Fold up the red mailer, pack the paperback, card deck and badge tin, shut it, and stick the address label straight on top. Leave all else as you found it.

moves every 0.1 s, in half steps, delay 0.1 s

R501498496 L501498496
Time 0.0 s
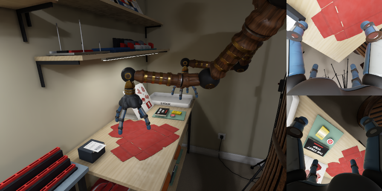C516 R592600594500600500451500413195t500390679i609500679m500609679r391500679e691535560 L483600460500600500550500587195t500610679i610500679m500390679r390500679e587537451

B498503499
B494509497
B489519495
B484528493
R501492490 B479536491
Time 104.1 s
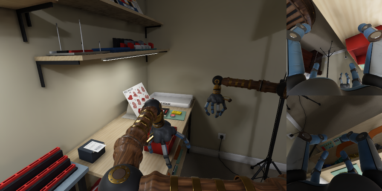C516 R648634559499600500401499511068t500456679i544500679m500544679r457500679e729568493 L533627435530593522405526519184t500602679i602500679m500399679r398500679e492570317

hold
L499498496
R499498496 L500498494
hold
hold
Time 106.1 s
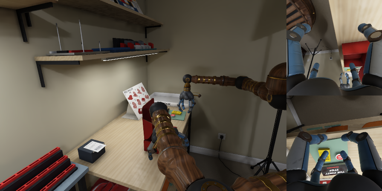C516 R590634589500600500404500472068t500456679i544500679m500544679r457500679e690568560 L533627430519593532405526481184t500602679i602500679m500399679r398500679e540570305

B499455544
B499462538
B499469531
B499476524
B499485515
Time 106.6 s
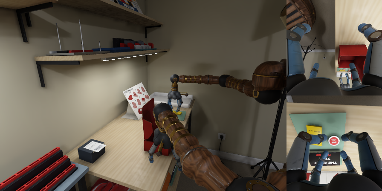C516 R567634594500600500409500459068t500456679i544500679m500544679r457500679e671568578 L533627428515593534409526468184t500602679i602500679m500399679r398500679e557570305

B499494506
hold
hold
hold
hold
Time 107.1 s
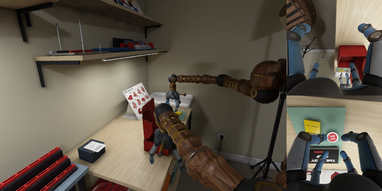C516 R565634594500600500409500458068t500456679i544500679m500544679r457500679e669568580 L533627427514593535409526467184t500602679i602500679m500399679r398500679e559570305

R507540504
R513574506
R509574505e499536498
R504552501e492522498
R503524497e494514498
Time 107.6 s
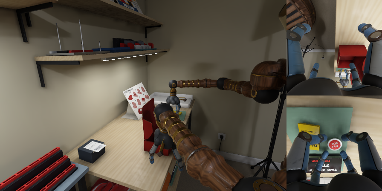C516 R567649595500600499409500458068t500456679i544500679m500544679r457500679e671575579 L533627428514593534409526467184t500602679i602500679m500399679r398500679e559570305

Re496508499
hold
Rt500499500r500499500
Rt500503500i497500500m500497500r503499500
Rt500509500i492500500m500491500r509500500
Rt500512500i488500500m500488500r512500500
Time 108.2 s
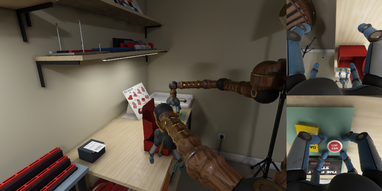C516 R567649595500600500409500458065t500458679i542500679m500542679r458500679e671576579 L533627428514593535409526467184t500602679i602500679m500399679r398500679e559570305

Rt500503499i498500499m500498499r502500499
Rt500506498i491500497m500491497r509500497
R501502498t500510496i485500494m500485494r515500494
R501500498500500500500t500513495i482500493m500481493r518500493
hold
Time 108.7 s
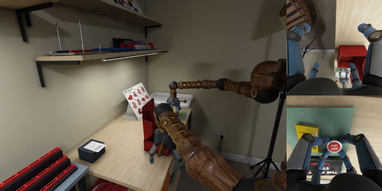C516 R567650595500600500409500458046t500467678i533500678m500533678r468500678e671576579 L533627428514593535409526467184t500602679i602500679m500399679r398500679e559570305

Rm500484493
hold
hold
R501468498
R494440500
R470442512
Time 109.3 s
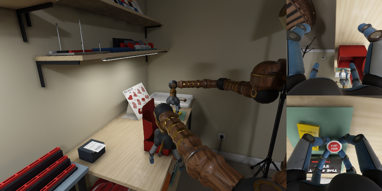C516 R566643596500600500409500458045t500467678i533500678m500532678r468500678e670573579 L533627428514593534409526467184t500602679i602500679m500399679r398500679e559570305

R441464525e422480495
R424484535e403484490
R417494537e397488484 L501500498
R422504534
R434508529
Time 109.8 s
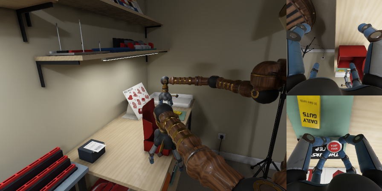C516 R546640605501600498409500458045t500468678i533500678m500532678r468500678e647569576 L533627428514593534409526467184t500602679i602500679m500399679r398500679e559570305

R462520517
R488528505
R502520501
hold
hold
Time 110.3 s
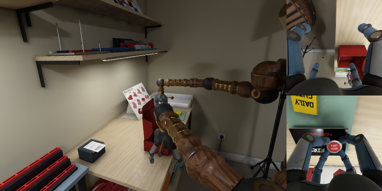C516 R541644607500600500409500458045t500468678i533500678m500532678r468500678e640572574 L533627427514593535409526467184t500602679i602500679m500399679r398500679e559570305

hold
R501498498
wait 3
Rt500507497i490499496m501490496r510500496
Rt500501500i498500500m500498500r502500500
Rt500499500i501500500m500501500r499500500
Rt500499500i501500500m500501500r499500500
Rt500498499i502500499m500502499r498500499
Rt500497500i502500500m500502500r498500500
Rt500491500i508500500m500509500r492500500
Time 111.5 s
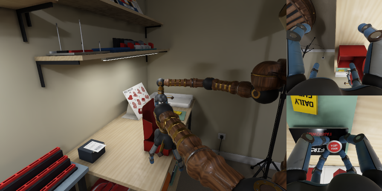C516 R541644607500600500409500458050t500465678i535500678m500535678r465500678e640572574 L533627427514593535409526467184t500602679i602500679m500399679r398500679e559570305

Rt500484501i516500501m500517501r483500501
Rt500477500i524500500m500524500r476500500
Rt500473500i529500500m500529500r471500500
Rt500479499i529500498m500529498r471500498
Rt500494500i522500498m500522498r477500498
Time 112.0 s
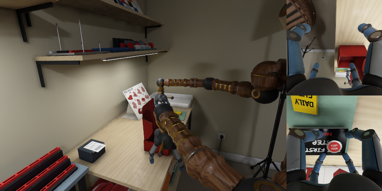C516 R541644607500600500409500458115t500432678i567500678m500567678r433500678e640572574 L533627427514593535409526467184t500602679i602500679m500399679r398500679e559570305

R503488497t500502501i510500499m500507500
R507458498t500505501i494500502m500493502r499500501
R521442500500502500500i488500502m500488502r510500502
R549458503500506500500r513500502
R575480508500508500500r510500501e562494517
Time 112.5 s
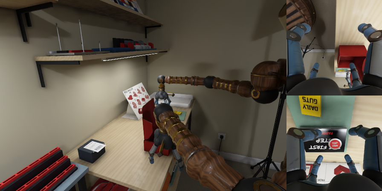C516 R546636608500600500408500460112t500435679i567500679m500567679r430500678e646569576 L533627427514593535409526467184t500602679i602500679m500399679r398500679e559570305

R586490511500510500500i497500500e576494517
R587494509498510499500
R587496508498510499500
R585496507498510499500
R587496508498510499500e572500503
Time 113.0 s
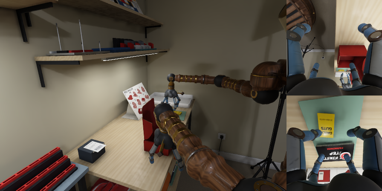C516 R570635611499600500405500469110t500435679i565500679m500565679r434500678e670569580 L533627427514593535409526467184t500602679i602500679m500399679r398500679e559571305

R573496508498510499500
R541496503
hold
hold
R501498498501500498500
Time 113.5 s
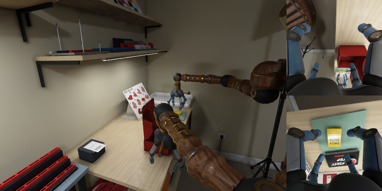C516 R579635612500600500404499473110t500435679i565500679m500565679r434500678e679569580 L533627427514593535409526467184t500602679i602500679m500399679r398500679e559571305

R502512499
R502546499500498500500
R502570499
R501566498500498500500e490534497
R501542498e492518498
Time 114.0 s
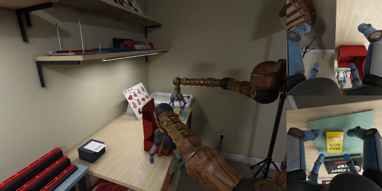C516 R579648612500600499404500472110t500435679i565500679m500565679r434500678e678576579 L533627428514593534409526467184t500602679i602500679m500399679r398500679e559571305

R503516497
R503502497r501501501
hold
hold
Rt500504500i496500500m500496500r504500500
Rt500510500i490500500m500490500r510500500
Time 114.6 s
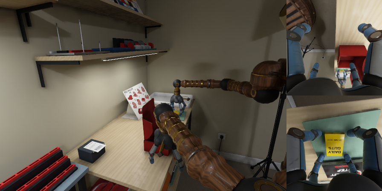C516 R579649612500600500404500472109t500436679i565500678m500565679r435500679e679577579 L533627427514593535409526467184t500602679i602500679m500399679r398500679e559570305

Rt500512500i488500500m500488500r512500500
Rt500512500i488500500m500488500r512500500
Rt500511500i488500500m500488500r512500500
Rt500499500i501500500m500490500r512500500
Rt500503499i495499499m500496499r503500499
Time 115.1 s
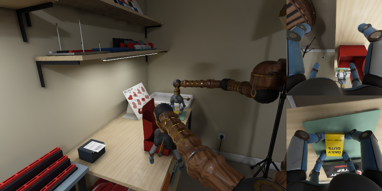C516 R579649612500600500404500471083t500450680i553501679m500552679r448499679e679577579 L533627427514593535409526467184t500602679i602500679m500399679r398500679e559570305

Rt500509497i487498496m500490496r508501497
Rt500514495i481499494m499485494r513502495
Ri482498495r514502496
Rt500511497i484495496m497488497
Rm496489497r512504497
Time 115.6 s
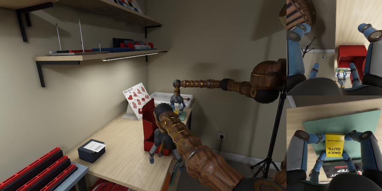C516 R579650612500600500404500471077t500452678i551503678m503548677r450498677e679577579 L533627427514593535409526467184t500602679i602500679m500399679r398500679e559570305

Ri485493496
hold
Ri485492496m495489497r512505497
R501486498
R498454499i485490496
R484434506502498501500
R452450522500492500500
R421476536500488500500i484490495m494489497r512506497e395480498
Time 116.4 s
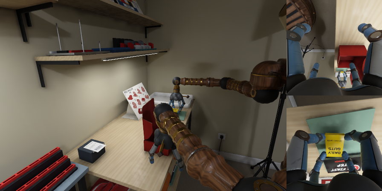C516 R576640614500600500405500470077t500452678i551502678m503548677r450498677e672572580 L533627427514593535409526467184t500602679i602500679m500399679r398500679e559570305

R407492545500488500500e378484489
R407496545502488501500i484489495e372490481
R414502541502488501500e375492472
R431508533504490501500
R462522518i484489495m493490497r511507496
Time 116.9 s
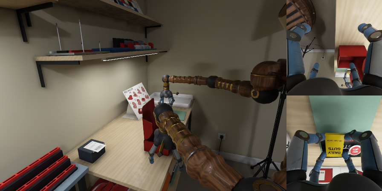C516 R552640626501600498409500459077t500451678i551502678m503548677r450498678e640569574 L533627428514593534409526467184t500602679i602500679m500399679r398500679e559571305

R488530505
R502518501
hold
Rm492490497r511507497
hold
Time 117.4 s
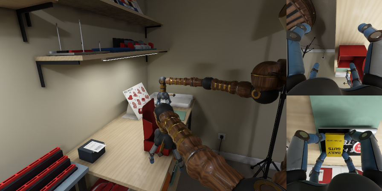C516 R548644628500600500409500458077t500451678i551502678m503548677r450498677e638571573 L533627427514593535409526467184t500602679i602500679m500399679r398500679e559571305

Rt500507498i490496498m496493499r507504499
Rt500502500i498498500m499498500r502501500
Rt500499500i501500500m500501500r499500500
Rt500498500i501499500m500501500r499500500
Rt500498500i502499500m499502500r498501500
Rt500497500i503499500m499503500r497501500
Rt500491500i508498500m498508500r491502500
Rt500483500i516497501m497517501r483503501
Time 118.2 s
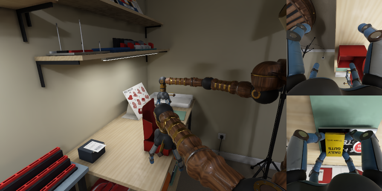C516 R548644628500600500409500458086t500446678i555502678m503552677r446498678e638571573 L533627427514593535409526467184t500602679i602500679m500399679r398500679e559571305

Rt500477500i523497501m497524501r476503501
Rt500479500i529498500m497530500r471502500
Rt500485500i531498498m498532498r469501498
Rt500487500i531499496m499531496r480500498
Rt500486500i523500497m500518498r489499500
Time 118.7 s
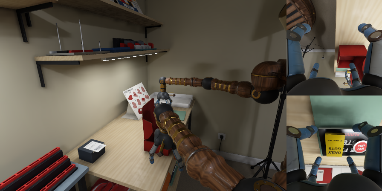C516 R548645628500600500409500458158t500417679i595499677m499594677r407501677e638571573 L533627428514593534409526467184t500602679i602500679m500399679r398500679e559571305

Rt500486500i509501500m501507501r492499501
Rt500486500i501501503m501502503r493499502
Ri496501503m501500503r496500501
Rt500496500
R501498498r501500500
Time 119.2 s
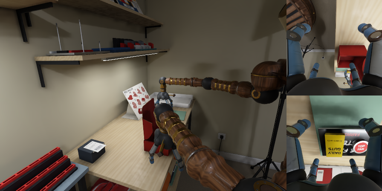C516 R548645628500600500409500458185t500398679i603500678m500603679r397500679e638571573 L533627427514593535409526467184t500602679i602500679m500399679r398500679e559571305

R501488496m500499500
R502458494
R497438482
R486448455e498474499
R482468439
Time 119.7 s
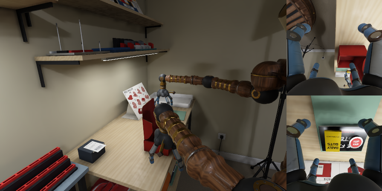C516 R547635623500600500409500458184t500398679i602500679m500602679r398500679e640566574 L533627427514593535409526467184t500602679i602500679m500399679r398500679e559571305

R488484459
hold
hold
hold
R503536497
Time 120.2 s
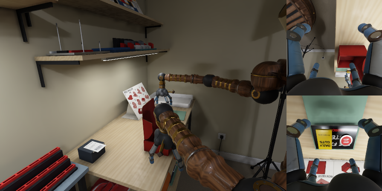C516 R545634619500600500409500458184t500398679i602500679m500602679r399500679e640566574 L533627428514593534409526467184t500602679i602500679m500399679r398500679e559571305

R505572497
R504574499
R502550499
R501524496
R503504497
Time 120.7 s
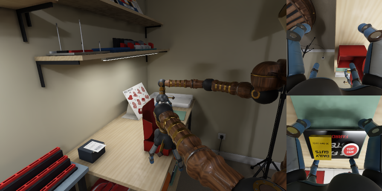C516 R545649619500600500409500458184t500398679i602500679m500602679r398500679e640575574 L533627428514593534409526467184t500602679i602500679m500399679r398500679e559571305

hold
hold
Rt500502500i497500500m500498500r503500500
Rt500508500i491500500m500492500r508500500
Rt500511500i488500500m500488500r512500500
Rt500509500i488500500m500489500r512500500
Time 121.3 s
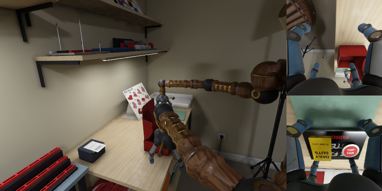C516 R545649619500600500409500458173t500404679i596500679m500596679r404500679e640575574 L533627428514593534409526467184t500602679i602500679m500399679r398500679e559571305

Rt500506500i488500500m500489500r512500500
Rt500505500i500500501m500488500r500499500
Rt500497501i495501501m501495501r505499501
Rt500503501i484501501m502488501r515499501
Rt500511502i474502500m502479501r525499500
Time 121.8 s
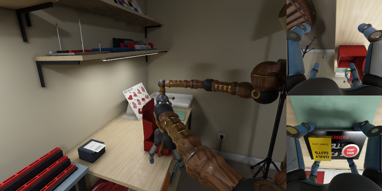C516 R545649619500600500409500458158t500409679i590499679m499587679r411500679e640575574 L533627427514593535409526467184t500602679i602500679m500399679r398500679e559571305

Rt500514501i474502500m502478500
Ri477504500m504480500r519496500
Rt500513501m506480500r518494500
Ri478506500r519493500
Rr519492500
Rm507480500r519491500
R502492499
R502466499i478507500m508480500r519490500e488480499
R501434496e492462500
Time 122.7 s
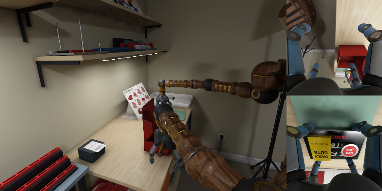C516 R545648619500600500409500458154t500410680i585497679m497584679r417502679e640573574 L533627428514593534409526467184t500602679i602500679m500399679r398500679e559570305

R504418485m509481500r519489500e499462502
R510420472e509468505
R517438445i478508500m510481500r519488500e531476509
R523460417e540490511
R529474402i478509500m511481500r519487499e540498511
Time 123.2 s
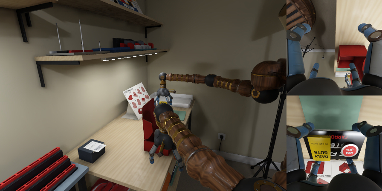C516 R547631612500600501409500458154t500410680i585497679m497584679r417502679e646565576 L533627427514593535409526467184t500602679i602500679m500399679r398500679e559571305

R528482398498502499500e537500508
R529486396m512481500r519486499e536504506
R529486396e530504504 L498498499
R531488395496502499500e518506503 L486500506
R529488394e514506502 L470500512
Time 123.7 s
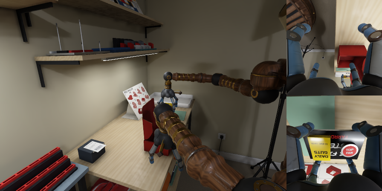C516 R556626582500600502409500460155t500409680i585497679m497584679r417501679e661565579 L532627428514593535409526467184t500602679i602500679m500399679r398500679e558570306

R529488396i478510500m513482500r518486499e510500503 L464500517
R529486396e504496501 L464498519
R529484396498502499500e496502499 L464498519
R529484394i477511500m514482500e492500500 L464498517
R529488394e486500498 L464500517
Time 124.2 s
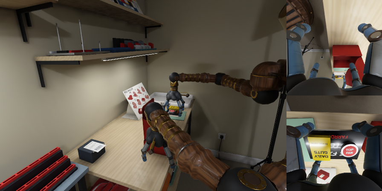C516 R563623553499600502408500461155t500409680i585497679m497584679r417501679e664564579 L521627433515593534409527467184t500602679i602500679m500399679r398500679e555570315

R529488396496500499500m515481499e480498499 L462500518
R529488396496502499500e474498497 L464500519
R527488402e469500498 L467500516
R517490438e474500495 L481498509
R506494479e488504499 L496498501
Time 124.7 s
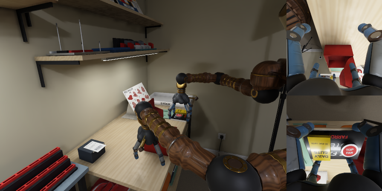C516 R571621526499600501407500462155t500409680i585497679m498584679r417501679e660562579 L511628438515593534409527467184t500602679i602500679m500399679r398500679e553570324

Re491506502
Ri477512499
hold
hold
R501498496
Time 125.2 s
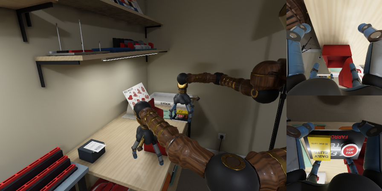C516 R571621526500600500407500462155t500409680i585497679m498584679r417501679e660563579 L511628439514593534409526467184t500602679i602500679m500399679r398500679e553569324

R501498496i477513499
hold
hold
R478498467 L499512510
R455500438e417498485 L496524522
R447504427e406494478 L495530526
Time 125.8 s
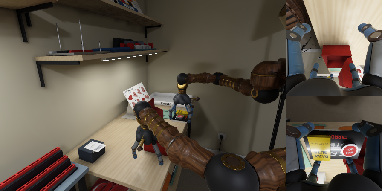C516 R567621521500600500407500462155t500409680i585497679m498584679r417501679e651563577 L511630441514593534409526467184t500602679i602500679m500399679r398500679e553571326

R449502428e411494475 L496528522
R451500428t499513501i477514499e414496472 L502524517
R451500428 L505520512
R451502428 L506518508
R448502432 L505516505
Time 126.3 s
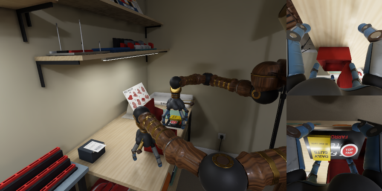C516 R553623501500600500407500462155t500409680i585497679m498584679r417501679e627562569 L510637446515593534409526467184t500602679i602500679m500399679r398500679e552575331

R444506447 L503514503
R442510463e437506464 L502512501
R441512482e450506470 L502512499
R443514495t499513501i477515499e459508474 L503512497
R454522500e469514477 L503514497
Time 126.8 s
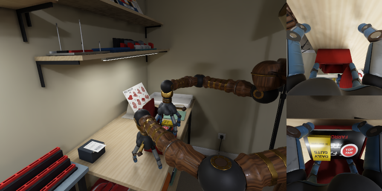C516 R536626491501600500407501462155t500409680i585497679m498584679r417501679e612563560 L510641447515593535409527467185t500602679i602500679m499397678r397500679e552577331

R466530503e478520483 L502516499
R481542503e488528490 Lm502503501r502501501
R496552501e493528494 Lr503502501
R502556501 Lm503505502r504502501
R502552501 Lm504506502
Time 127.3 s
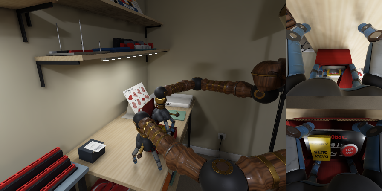C516 R529639491500600500407500462155t500409680i585497679m498584679r417501679e609570558 L510642447515592537410528468188t500602679i602500679m498395678r396499678e553579330

R500544500 Lr505503501
R502540499 L504510499m504507502
R502532499 Lr505503502
R502524501 Lm505507503
R500514500 Lm505508503
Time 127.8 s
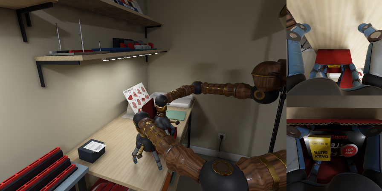C516 R529650491500600499407499462155t500409680i585498679m498584680r417501679e610577558 L510642447516592537410529468187t500602679i602500679m499396678r397499678e553579331

R501504498 Lr506503502
Rt499512501i477515499 Lm505508502r506503502
Lm505509502
R501498498500500500500 Lm505509502r506503502
Lr506503502
Lm505509503
Lm505510503r507503502
hold
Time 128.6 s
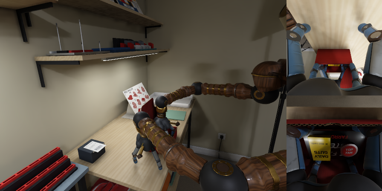C516 R529651491499600500407499462155t500409680i585497679m498584680r417501679e610577558 L510642447516591538410529468186t500602679i602500679m500397679r398500679e553579331

hold
Lm505510503
Lm505511503
Rt499511502i477512500m512481500r518489500
Rt500506501i490504501m504491501r508496501
Rt500500499i501500500m500501500r499500500
Rt500499500
Rt500498500i502501500m501502500r499499500 Lm505512503
Rt500498500i503501500m501503500r498499500
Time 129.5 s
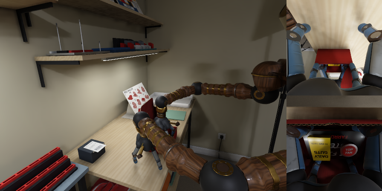C516 R529651491499600500407499462158t500407680i586497680m497585680r416502679e610577558 L510642447516591538410529468185t500602679i602500679m500397679r398500679e553579331

Rt500498500i504501500r497499500
Rm501503499
Ri504501499m501504499r496499500
Ri504500499 Lm504512502
Ri505500499r495498499 Lm504513502r507502501
Rt500501500m501505499
Ri506500499
